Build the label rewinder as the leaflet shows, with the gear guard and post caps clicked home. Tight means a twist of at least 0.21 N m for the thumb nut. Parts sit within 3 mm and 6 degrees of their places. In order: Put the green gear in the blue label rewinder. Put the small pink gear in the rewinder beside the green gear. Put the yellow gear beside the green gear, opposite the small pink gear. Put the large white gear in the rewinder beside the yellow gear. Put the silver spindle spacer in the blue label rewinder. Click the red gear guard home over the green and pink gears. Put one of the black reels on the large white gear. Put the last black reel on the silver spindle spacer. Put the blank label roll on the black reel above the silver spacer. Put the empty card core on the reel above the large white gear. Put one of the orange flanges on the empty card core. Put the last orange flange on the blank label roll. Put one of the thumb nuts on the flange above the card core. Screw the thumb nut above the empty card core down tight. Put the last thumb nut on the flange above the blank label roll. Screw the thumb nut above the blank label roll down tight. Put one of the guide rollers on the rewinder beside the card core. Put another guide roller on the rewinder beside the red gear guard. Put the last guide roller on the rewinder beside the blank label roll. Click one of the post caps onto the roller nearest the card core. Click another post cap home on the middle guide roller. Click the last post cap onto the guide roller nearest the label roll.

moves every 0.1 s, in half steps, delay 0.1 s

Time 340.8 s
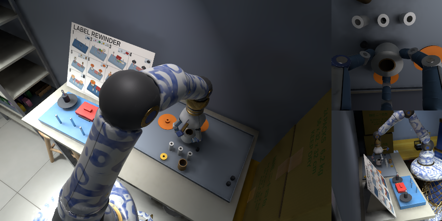C552 R529668356500600500455500589051t500467646i530517647m470516646e486560300

R423428494500498500500
R410440494
R401454498501498502500
R395464500499498503500
R392472504499496503500
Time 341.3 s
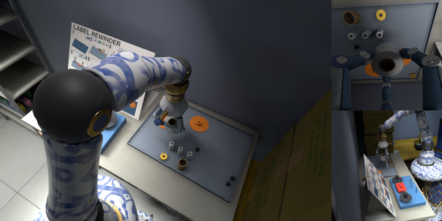C552 R507652355501600501454500589051t500467646i530517647m471517646e469552290

R391478506
R391484511499496503500
R391488515
R392490519
R392494523501498502500
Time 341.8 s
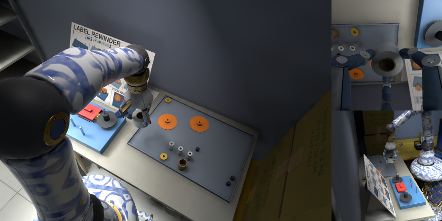C552 R479647357501600500452500588051t500467646i530517647m471517646e460550285

R394496527501496502500
R393498530
R394500533499496503500
R397502539
R398500542501496502500
